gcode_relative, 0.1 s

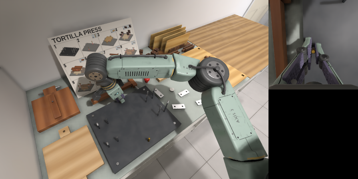R 760 61 931, -3 -31 -95, -100 10 0, 6. Base. Camera 451 248 1444, 48 -41 -78, -63 -78 3

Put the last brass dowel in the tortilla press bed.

G91 G1 X0.1 Y0.6 Z-0.4 A-1.4 B0.2 C0.0 S0.0
